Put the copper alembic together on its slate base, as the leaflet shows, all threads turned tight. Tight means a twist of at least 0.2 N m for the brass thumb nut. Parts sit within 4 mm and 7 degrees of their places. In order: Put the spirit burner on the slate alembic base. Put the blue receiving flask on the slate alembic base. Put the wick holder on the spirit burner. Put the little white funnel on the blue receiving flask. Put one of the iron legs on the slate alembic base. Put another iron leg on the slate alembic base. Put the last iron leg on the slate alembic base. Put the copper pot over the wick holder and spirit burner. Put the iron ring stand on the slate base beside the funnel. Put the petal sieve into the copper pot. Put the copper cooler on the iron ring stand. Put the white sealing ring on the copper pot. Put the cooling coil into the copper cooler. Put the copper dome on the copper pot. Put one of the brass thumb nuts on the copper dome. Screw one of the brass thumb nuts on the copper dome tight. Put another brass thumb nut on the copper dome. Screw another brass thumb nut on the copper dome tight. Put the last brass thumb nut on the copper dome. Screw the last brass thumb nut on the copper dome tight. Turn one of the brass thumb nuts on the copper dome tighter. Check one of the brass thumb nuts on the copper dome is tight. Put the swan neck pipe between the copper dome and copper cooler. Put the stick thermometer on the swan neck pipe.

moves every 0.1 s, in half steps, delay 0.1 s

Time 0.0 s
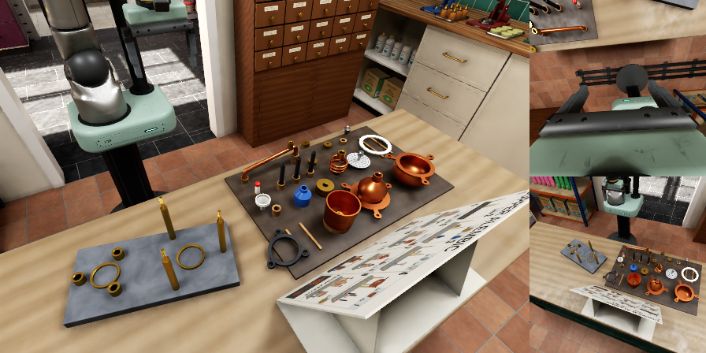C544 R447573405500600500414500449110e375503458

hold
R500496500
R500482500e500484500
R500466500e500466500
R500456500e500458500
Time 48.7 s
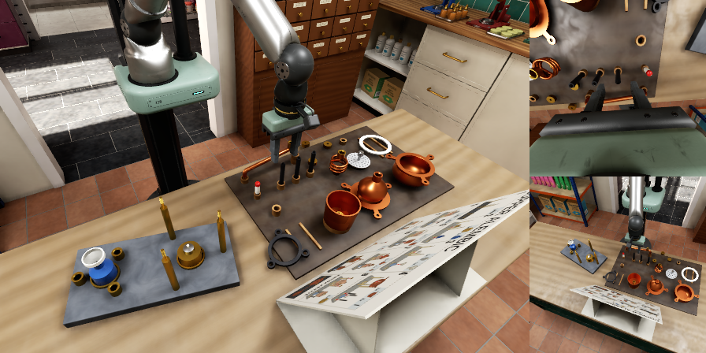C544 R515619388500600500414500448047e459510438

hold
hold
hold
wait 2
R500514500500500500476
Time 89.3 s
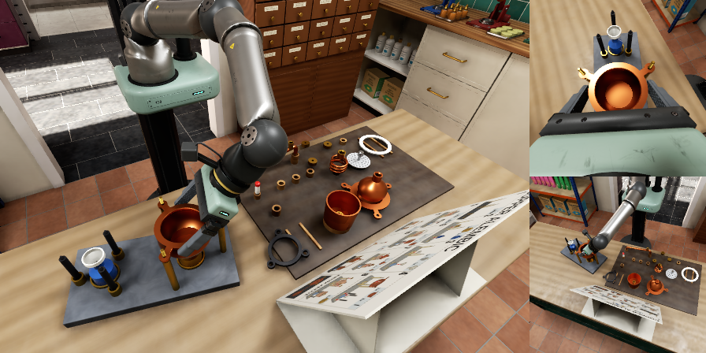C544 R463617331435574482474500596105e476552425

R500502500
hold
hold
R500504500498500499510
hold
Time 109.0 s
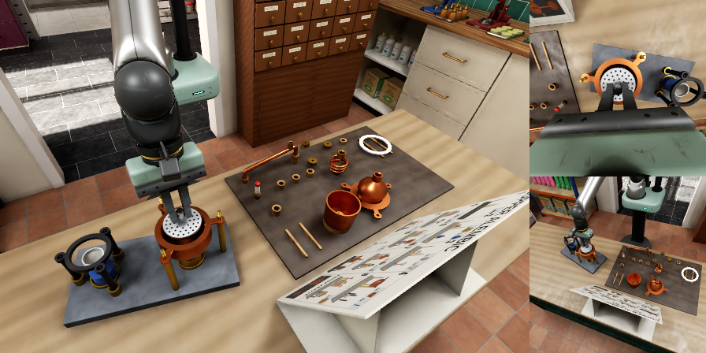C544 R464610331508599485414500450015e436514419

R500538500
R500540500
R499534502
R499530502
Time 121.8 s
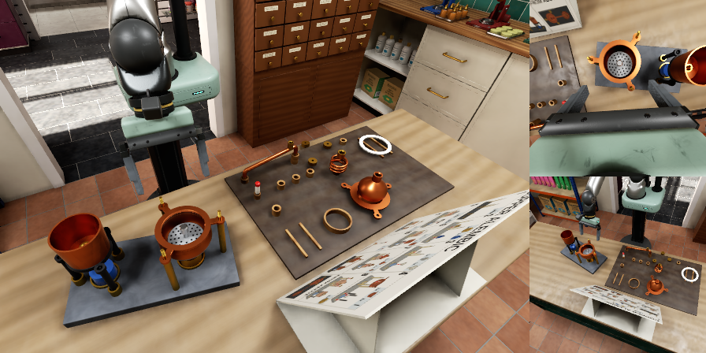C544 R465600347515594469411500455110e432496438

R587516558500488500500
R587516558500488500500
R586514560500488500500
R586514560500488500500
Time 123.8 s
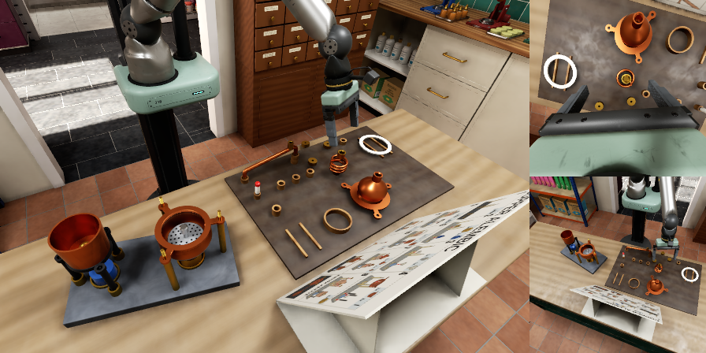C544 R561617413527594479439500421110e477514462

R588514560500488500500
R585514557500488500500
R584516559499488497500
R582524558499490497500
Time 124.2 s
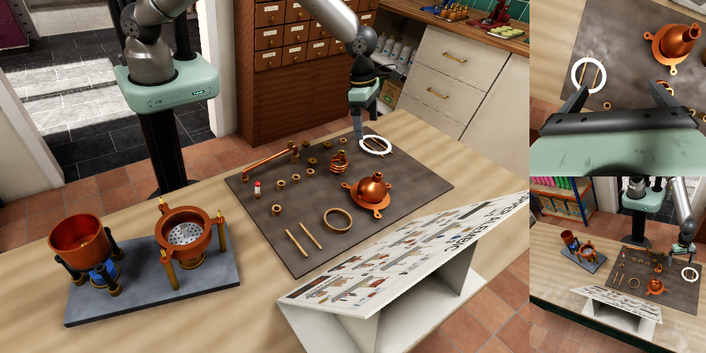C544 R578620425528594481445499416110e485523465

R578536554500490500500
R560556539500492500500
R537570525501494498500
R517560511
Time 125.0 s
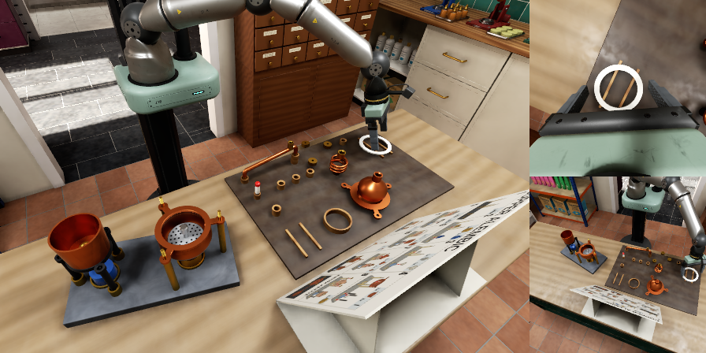C544 R595638436530594483452500412110e497547468

hold
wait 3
R498512499
R498524499
R498528499
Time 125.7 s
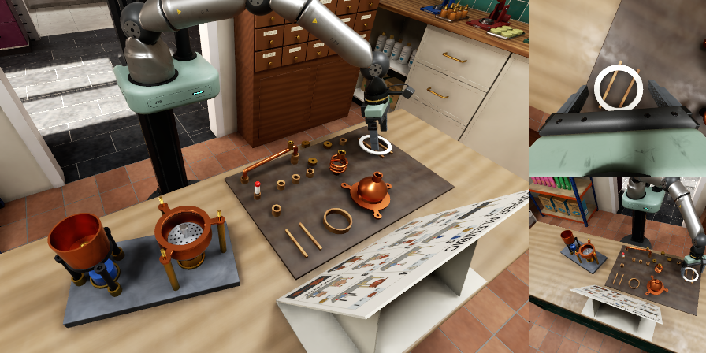C544 R594639436530594483452500412110e497548468

R500522500
R500512500
R500504500
hold
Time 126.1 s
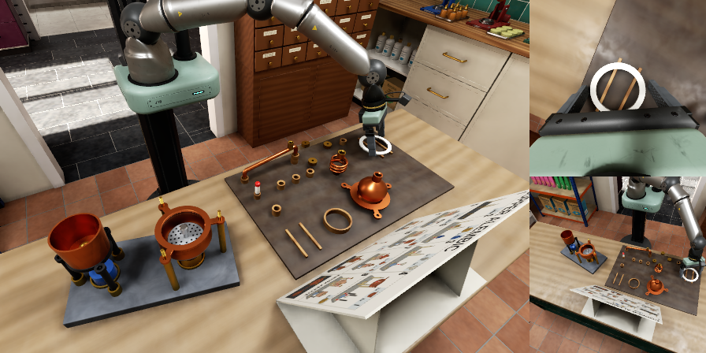C544 R594643436530594483452500412110e498550468

hold
R500500500500500500460
R500500500500500500460
R500500500500500500460
R500500500499500502490
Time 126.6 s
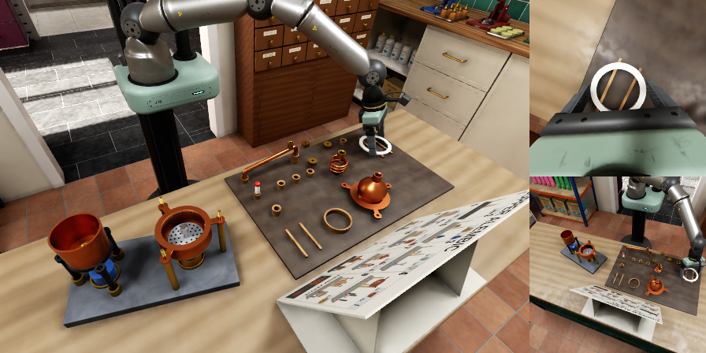C544 R594643436530594483452500412102e498550468

R500496500500500500490
R500480500500500500490
R499458497
R492434493500502500500
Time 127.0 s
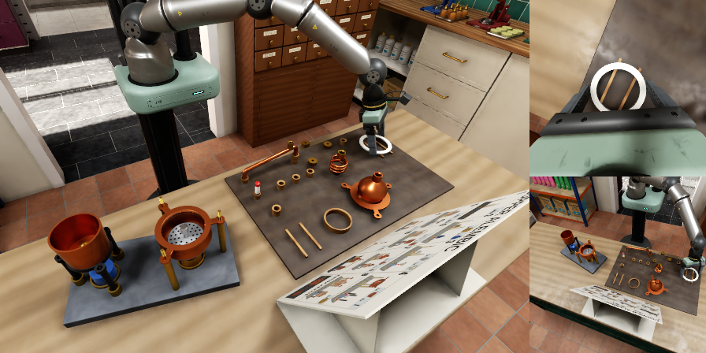C544 R594642436530594483452500412102e497549468

R482416486
R463414473500502500500e470426499
R450426459
R437444447502504501500
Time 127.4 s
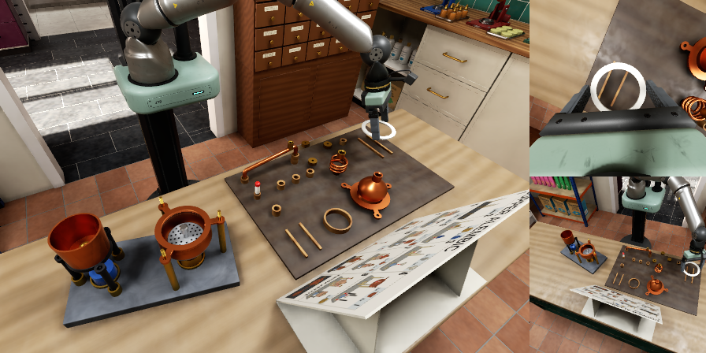C544 R590625433530594483451500413102e492536468

R427460439501506503500
R422476437499506502500
R420484436500504500500
R419486434500504500500
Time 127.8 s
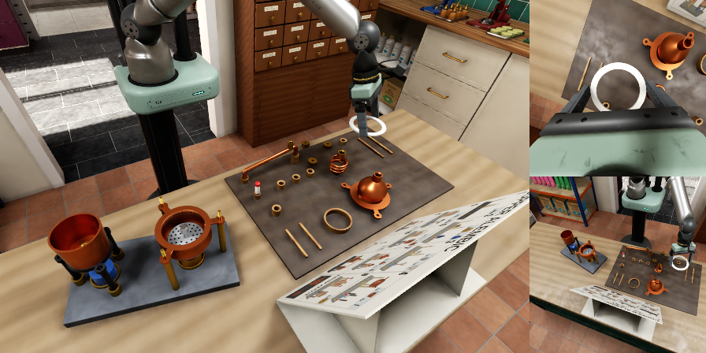C544 R572615418529594482447500415102e480518461

R421484434500506500500
R420484436500506500500
R419486434499504502500
R419486434501504503500
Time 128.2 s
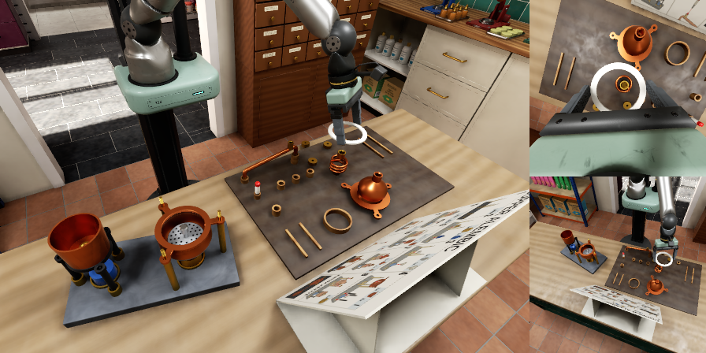C544 R554611403529594480444500417102e469510455

R421486434502506501500
R421486434500506500500
R421486434500504500500
R421486434500504500500
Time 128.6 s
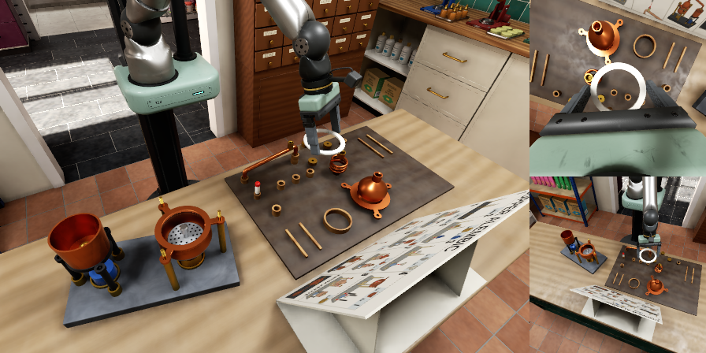C544 R536608388528594480441500419102e459504448

R419484434499506502500
R418484435499506502500
R420486436500504500500
R421486434500504500500
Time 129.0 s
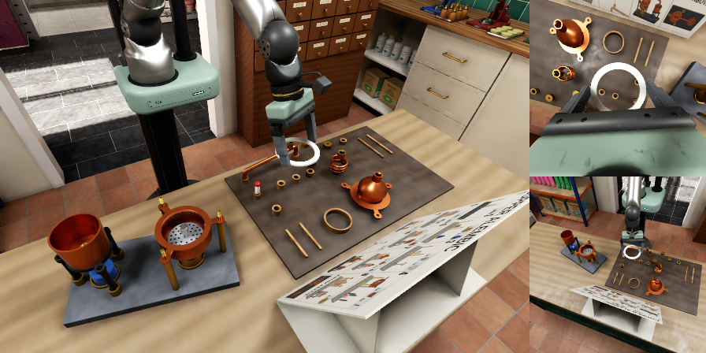C544 R518605374526594478438499422102e449501442

R421486434500506500500
R421484434500506500500
R421484434500504500500
R421486434500504500500
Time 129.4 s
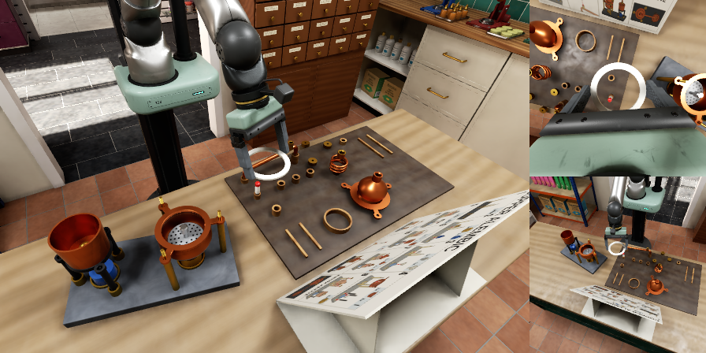C544 R500602359526594478435500424102e439501436

R419486434500506500500
R419486434500506500500
R419486434500506500500
R421494434
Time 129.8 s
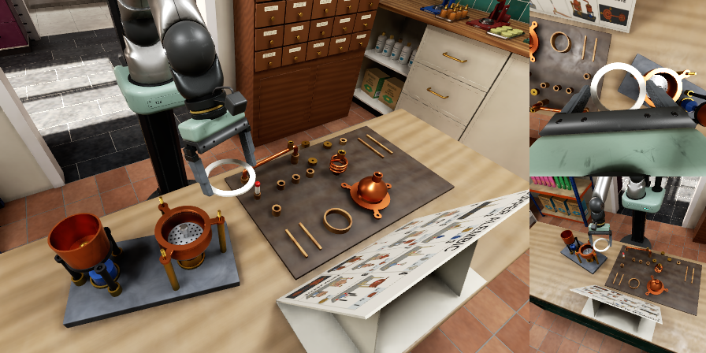C544 R482598344525594477432500427102e431502430

R424506438500504500500
R440534451
R459558467497504501500
R481556482
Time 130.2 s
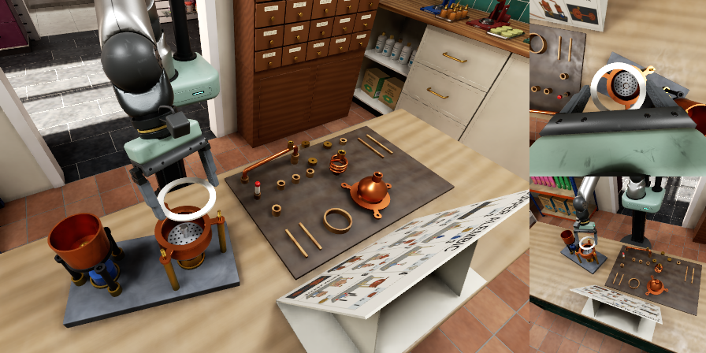C544 R467603332524594476430500428102e426508421

R493540495500500500500
R497520501
R500506500
hold
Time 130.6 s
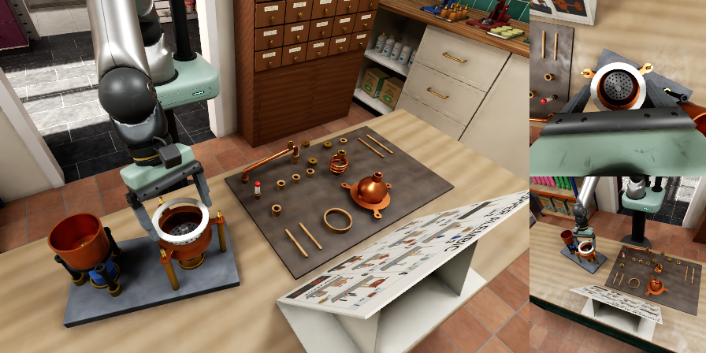C544 R465610330524594476430500429102e426510419

hold
hold
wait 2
R501508498
R500518496503500499500
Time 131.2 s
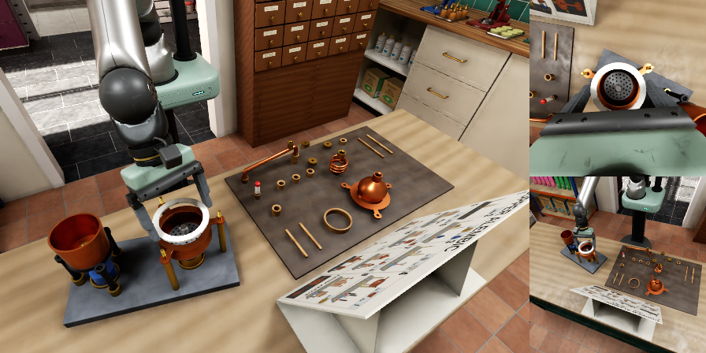C544 R465611330524594476430500429102e426511419

R500520496
R500514500
R501506503
hold
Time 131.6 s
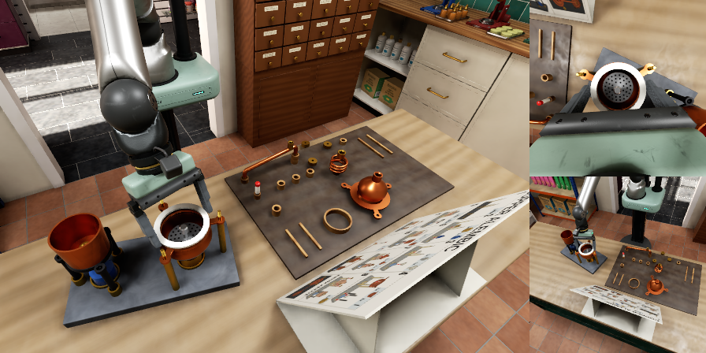C544 R465614330525594477430501429102e426512417

hold
R500502500500500500510
hold
hold
hold
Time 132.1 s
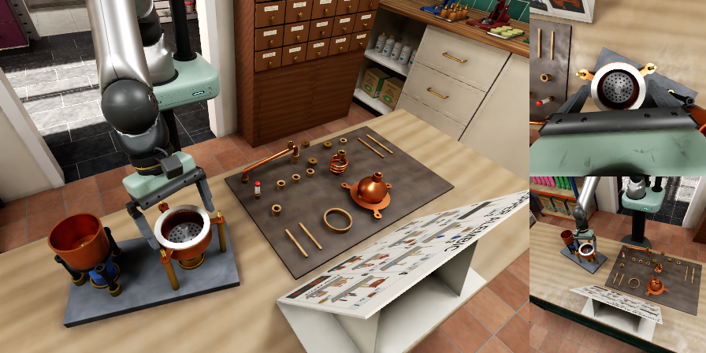C544 R465614330524594477430501429110e426512417

R500488500e507494505
R502470501
R510450508
R522436520501500503500
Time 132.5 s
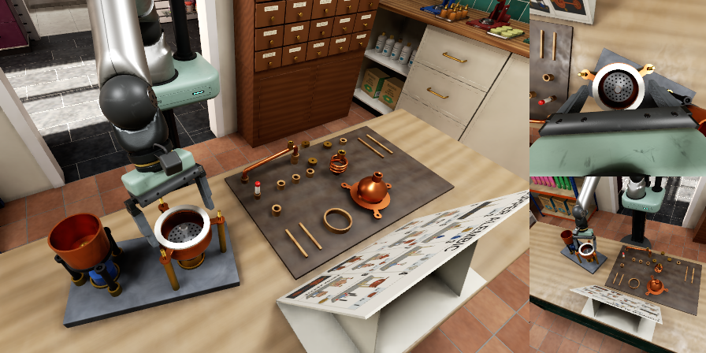C544 R466610330525594477430501429110e427509420

R544444535503500503500
R566472552507500505500
R575498562506500507500
R578512563506500507500
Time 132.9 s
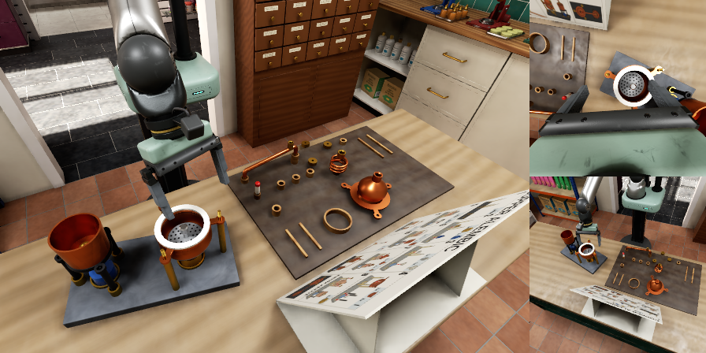C544 R477601339522595480430501429110e434505427

R578514563506500507500
R578518565506500507500
R578518565506500507500
R576518562506500507500
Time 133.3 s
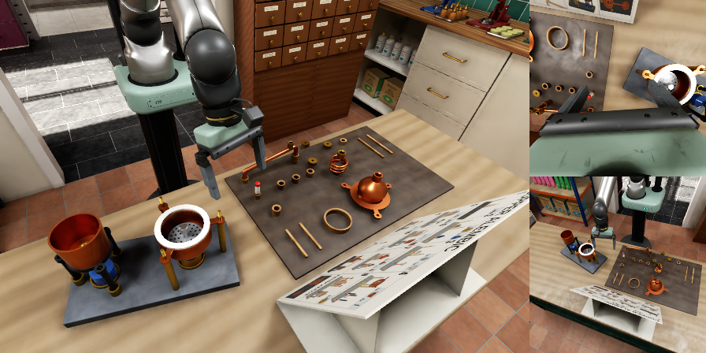C544 R494604354517597484430500429110e445505433

R578518563506498507500
R578518565507498505500
R578518565507500505500
R578516563506500507500
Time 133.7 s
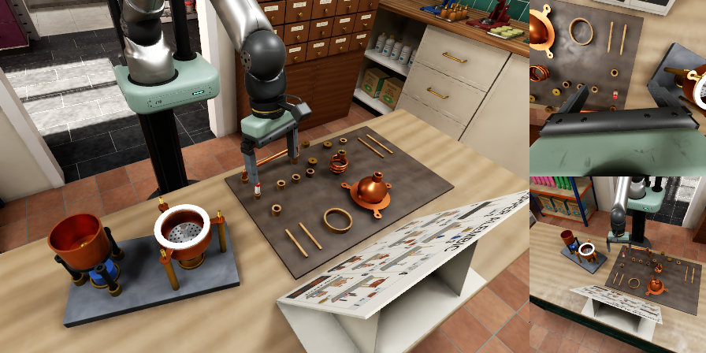C544 R512608368512599488430500428110e455508438

R578518563506500507500
R576518562506500507500
R576518564506500507500
R579518566507500505500
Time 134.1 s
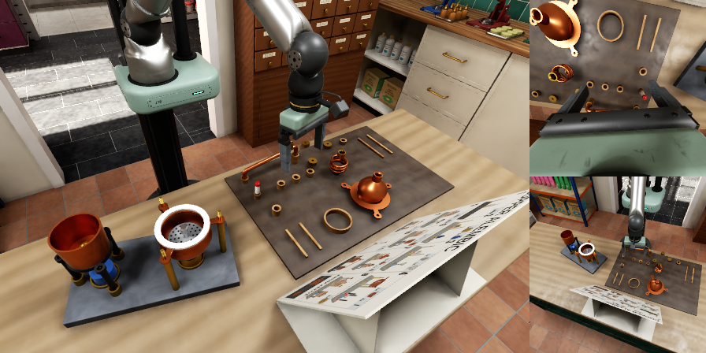C544 R527612381508599492430500429110e464513441

R578516563507498505500
R578518563506498507500
R575520562504500506500
R568524557505500504500
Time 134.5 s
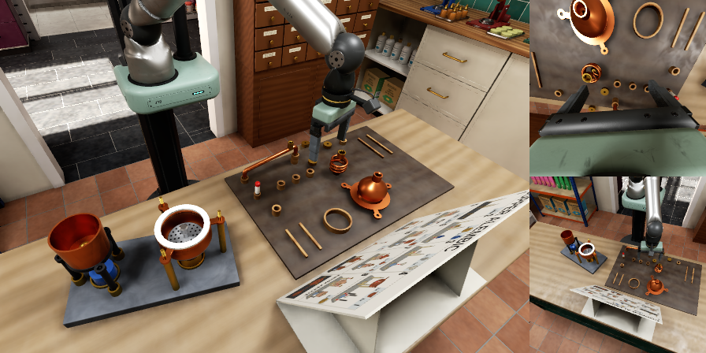C544 R547616397502600498430500428110e478524446

R550526541
R526532521502500501500
R509524506
R502512501
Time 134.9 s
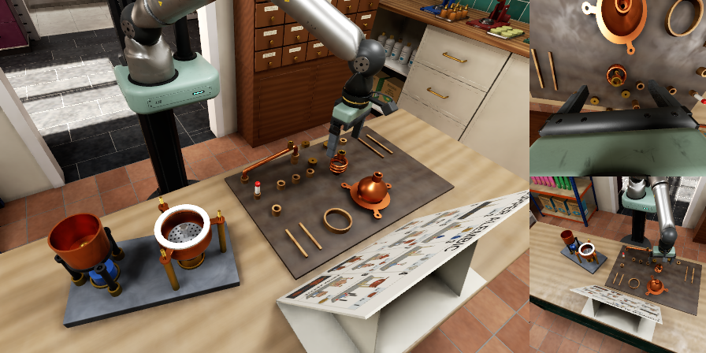C544 R556622404500600500430500428110e483532447

hold
hold
hold
hold
hold
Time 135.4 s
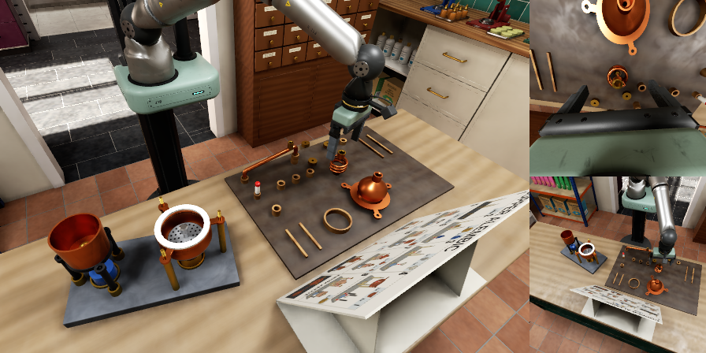C544 R556623404500600500430500428110e483531447

hold
R500518500500500500460
R500536500502500501460
R500540500502500501460
R500532500500500500463
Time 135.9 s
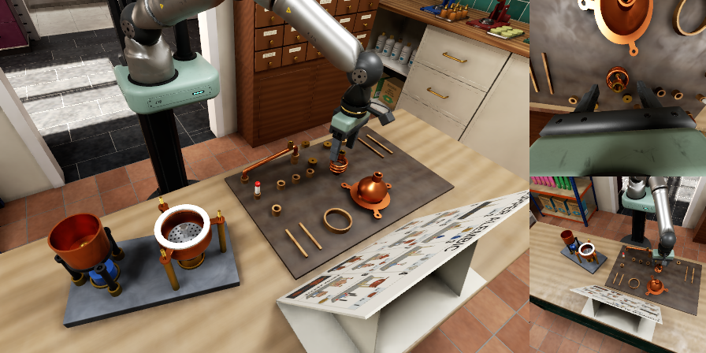C544 R556629404500600501430500428056e484535446

R500516500
hold
hold
hold
R500500500500500500467
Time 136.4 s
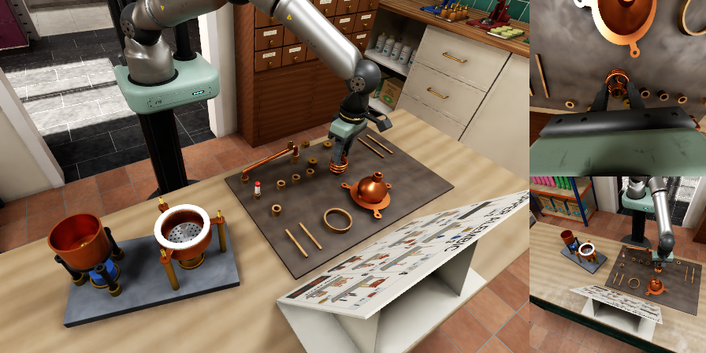C544 R556631404500600500430500428033e484536446

hold
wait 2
R500498500
R500480500
R498456499
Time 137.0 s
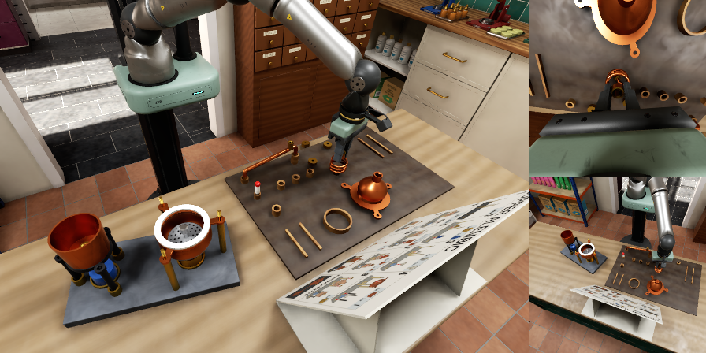C544 R556631404500600500430500428022e484535446

R488430493
R474414483
R452422470499502502500
R431440456499504502500
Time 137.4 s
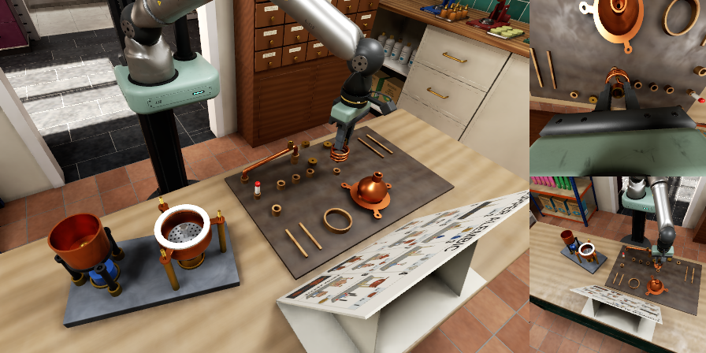C544 R552615402500600500430500428022e478524447

R418460446500506500500
R412472444500506500500e453456488
R411478443502504501500e456464487
R411478443502504501500
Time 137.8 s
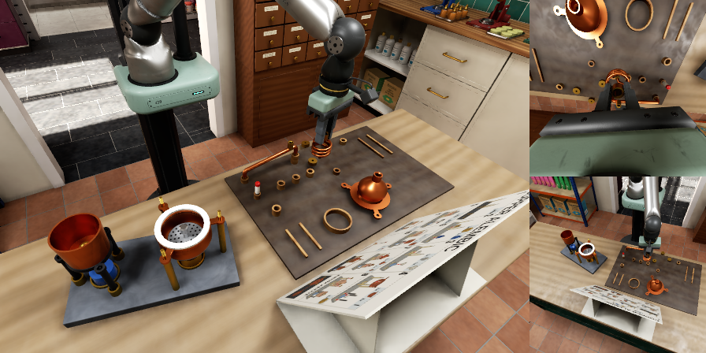C544 R533606390500600500427500431022e467514444

R409478441499506502500
R411478443499506502500
R411478443500506500500
R411478441500506500500
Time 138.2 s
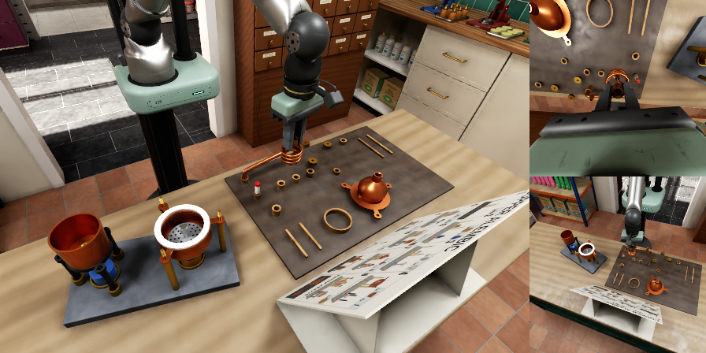C544 R513602377499600500425500434022e457508440

R411478441500504500500
R411478443500504500500
R409478443500506500500
R411480443500506500500
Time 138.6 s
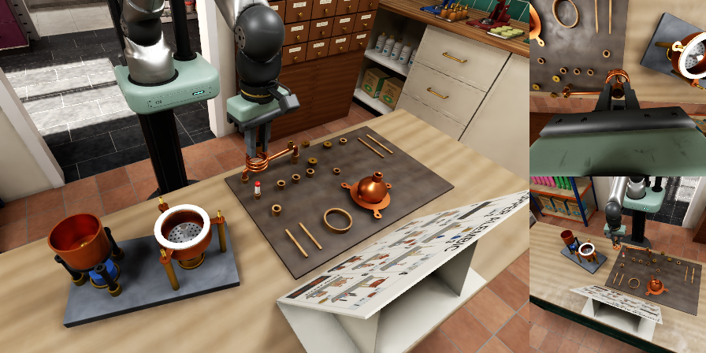C544 R493597364500600500422500437022e447505435

R411480441499506502500
R411478441499506502500
R411478443500504500500
R411478443500504500500
